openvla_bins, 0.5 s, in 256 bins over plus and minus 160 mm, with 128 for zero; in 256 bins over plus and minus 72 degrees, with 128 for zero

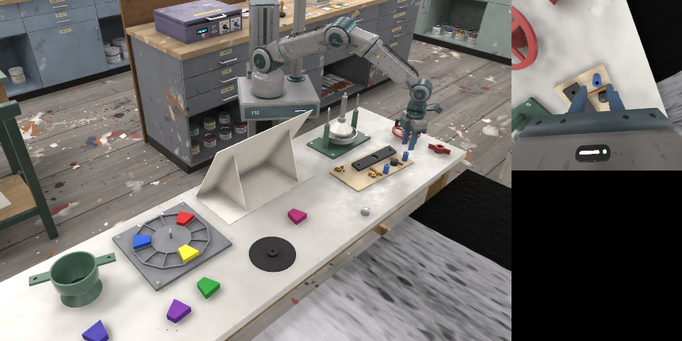R 591 -102 1641, -1 82 57, 25 55 -80, 36. Base. Camera 952, 0 -82 -58

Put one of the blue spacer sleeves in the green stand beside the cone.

129 141 137 128 128 128 83 128 128 128
